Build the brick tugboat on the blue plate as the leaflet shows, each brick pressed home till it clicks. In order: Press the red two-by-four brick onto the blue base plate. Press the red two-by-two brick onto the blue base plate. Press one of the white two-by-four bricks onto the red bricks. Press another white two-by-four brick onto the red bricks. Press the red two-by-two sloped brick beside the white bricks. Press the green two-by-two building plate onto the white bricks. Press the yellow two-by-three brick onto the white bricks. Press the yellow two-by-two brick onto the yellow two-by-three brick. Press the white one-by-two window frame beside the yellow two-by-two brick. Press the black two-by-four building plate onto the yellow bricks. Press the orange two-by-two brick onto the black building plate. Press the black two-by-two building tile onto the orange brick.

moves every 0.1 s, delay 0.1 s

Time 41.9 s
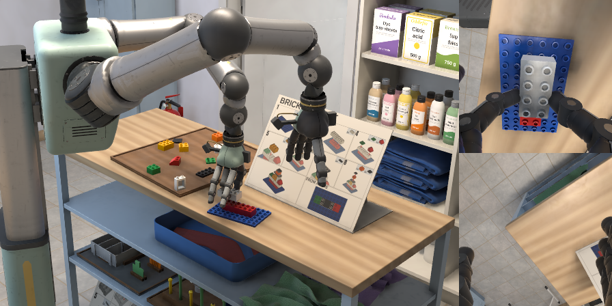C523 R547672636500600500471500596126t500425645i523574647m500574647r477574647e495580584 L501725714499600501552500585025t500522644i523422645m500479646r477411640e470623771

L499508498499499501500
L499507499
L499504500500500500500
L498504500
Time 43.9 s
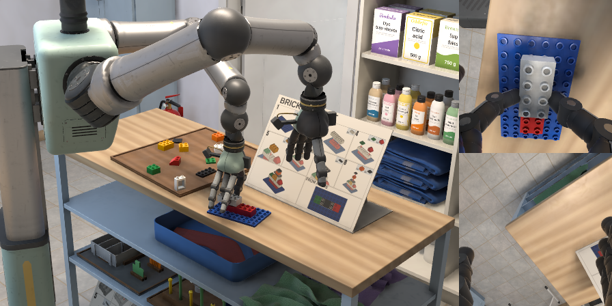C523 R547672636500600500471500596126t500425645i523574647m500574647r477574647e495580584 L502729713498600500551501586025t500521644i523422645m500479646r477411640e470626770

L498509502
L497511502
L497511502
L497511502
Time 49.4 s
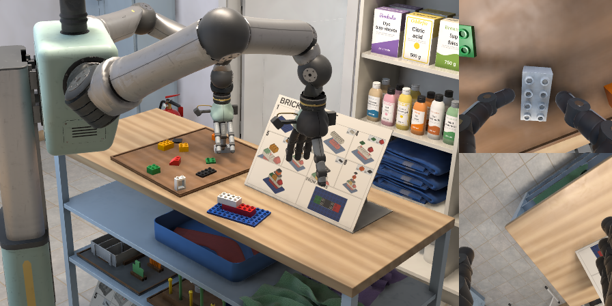C523 R547672636500600500471500596126t500425645i523574647m500574647r477574647e495580584 L491733819499600500484500599041t500530645i523397629m500471647r477398629e427624810

Lt500495500m500506500
Lt500495500m500506500
Lt500495500m500505500
Lt500494498i500501501m500509497
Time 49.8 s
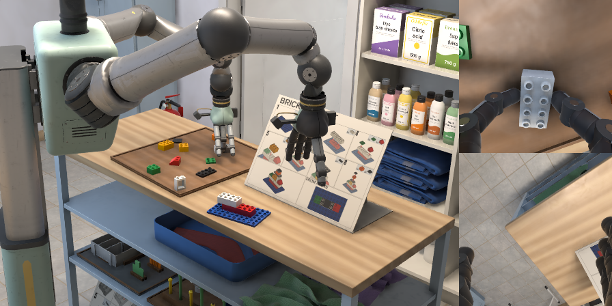C523 R546672636500600500471500596126t500425645i523574647m500574647r477574647e495580584 L491734819500600500484500599028t500524645i523397629m500478647r477398629e427625810

L499497498t500485494i500504504m500524490r500504504
L498490492t500476489i500506505m500536481r500506505
L498482483500501500500i500507506
L497482468500505500500t500476490i500508506m500536482r500506505
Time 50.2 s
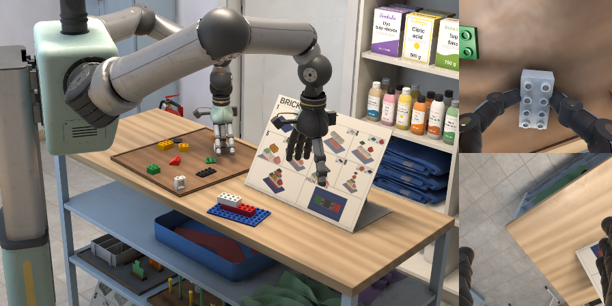C523 R547672636500600500471500596126t500425645i523574647m500574647r477574647e495580584 L491730816500600500484500599025t500522644i523404635m500479646r477403634e425623811

L496486455500508500500t500476490i500506504m500537481r500507505
L495491449500508500500i500505503m500538480
L496493448500508500500i500506504r500507505
L496495449500509501500i500507504r500507504e514496495
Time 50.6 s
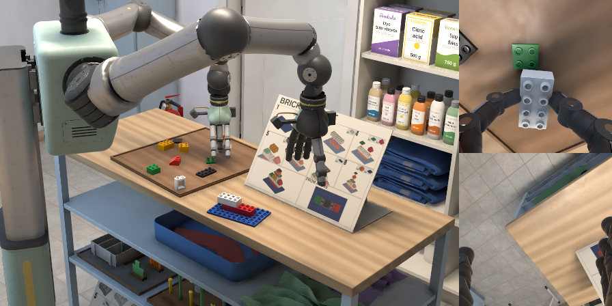C523 R546672636500600500471500596126t500425645i523574647m500574647r477574647e495580584 L489726795501600500496500600025t500522644i523411639m500479646r477410639e425622811

L496496448500509501500e518496493
L496496449499509500500e519499490
L496496448499509500500i500504502r500504502e521500489
L500495448499509500500i500504502m500537481r500505502e527499485
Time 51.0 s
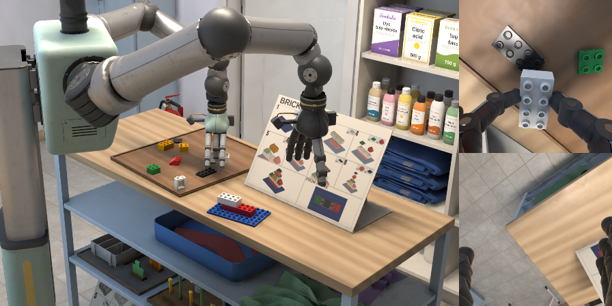C523 R546672636500600500471500596126t500425645i523574647m500574647r477574647e495580584 L488724770500600500512500599025t500522644i523418643m500479646r477417643e432620807

L503495449500509500500
L508495450500509500500i500503501r500504502
L512496450499509500500
L516495452499509500500
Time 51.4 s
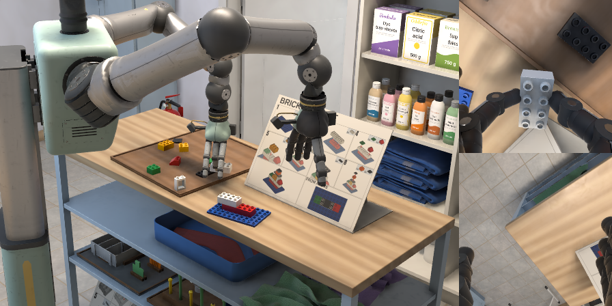C523 R547672636500600500471500596126t500425645i523574647m500574647r477574647e495580584 L493723748500600500525500597025t500522644i523421645m500479646r477421645e446620799

L518496453499509500500e536498467
L520496453500509500500
L520495455500509500500
L520495454500509500500
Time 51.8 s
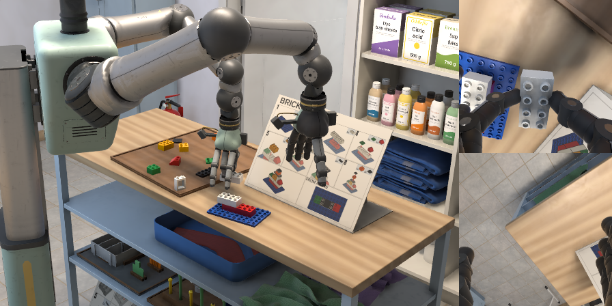C523 R547672636500600500471500596126t500425645i523574647m500574647r477574647e495580584 L501721730500600500537500593025t500522644i523421645m500479646r477422645e461620784

L520496454500509500500
L519498457500508500500
L518499460499508499500
L513502471499506499500e513501471
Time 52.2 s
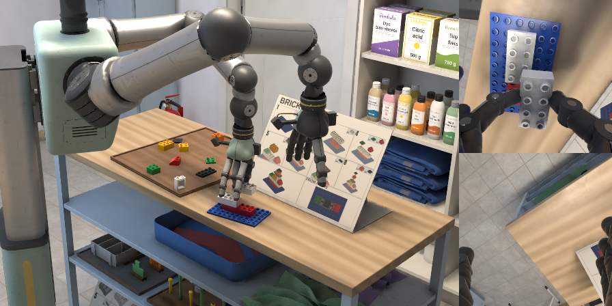C523 R547672636500600500471500596126t500425645i523574647m500574647r477574647e495580584 L511720709499600500549500587025t500522644i523421645m500479646r477422645e472621767

Re501500503 L507505482500503499500
L503504492
hold
hold
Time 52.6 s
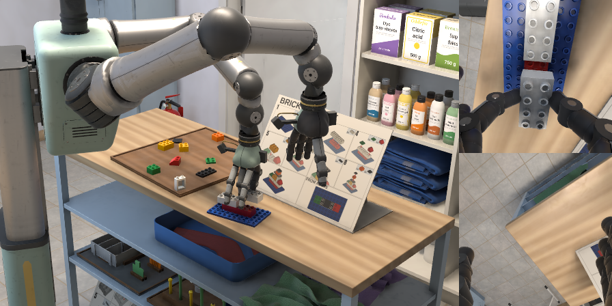C523 R547672636500600500471500596126t500425645i523574647m500574647r477574647e495580584 L513722706500600500551500586025t500522644i523421645m500479646r477422645e474621761

hold
hold
hold
hold
L498499502
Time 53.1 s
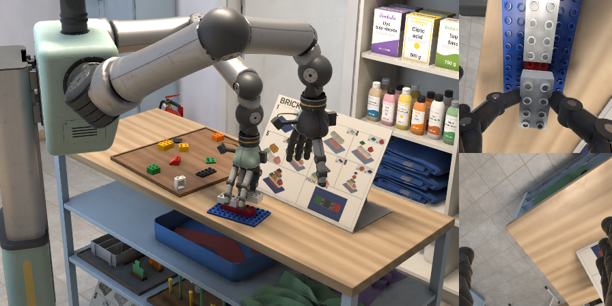C523 R547672636500600500471500596126t500425645i523574647m500574647r477574647e495580584 L513722706500600500551500586025t500522644i523421645m500479646r477422645e474621761

hold
hold
hold
L498502500499500500500
L497505500498500500500
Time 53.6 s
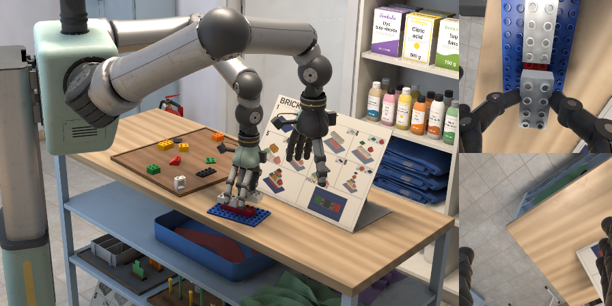C523 R547672636500600500471500596126t500425645i523574647m500574647r477574647e495580584 L513722706500600500551500586025t500522644i523421645m500479646r477422645e474621762

L497508501
L498509501499500500500
L497509501
L496508502
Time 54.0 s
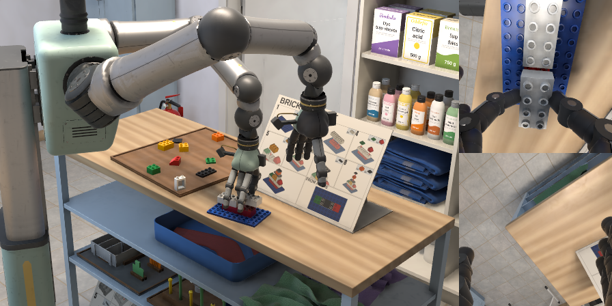C523 R547672636500600500471500596126t500425645i523574647m500574647r477574647e495580584 L512726706500600498551502586025t500522644i523421645m500479646r477422645e474624762

L497507502
L498505501
L498503501
hold
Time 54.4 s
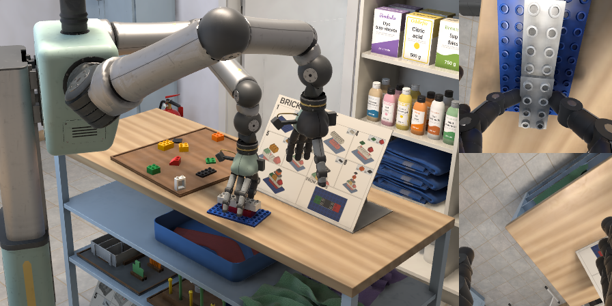C523 R547672636500600500471500596126t500425645i523574647m500574647r477574647e495580584 L512729707500600498551502586025t500522644i523421645m500479646r477422645e474625762

hold
L498503501
L498507502
L497509502
L497511502i500501500m500538480r500501500
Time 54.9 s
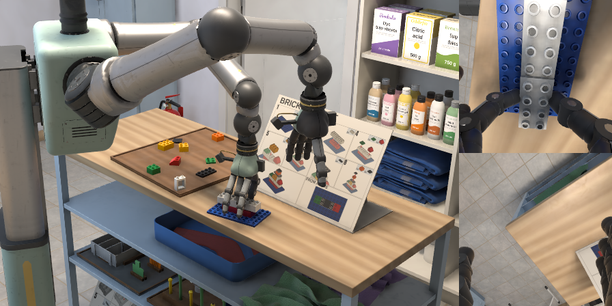C523 R546672636500600500471500596126t500425645i523574647m500574647r477574647e495580584 L512730707500600498551502586025t500522644i523421645m500479646r477422645e473626763

L497512502t500476490m500539479
Lt500475489
L497510502t500474489m500540479
Lm500540478
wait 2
L497507502t500486495m500522492
L498504501t500501500m500501500
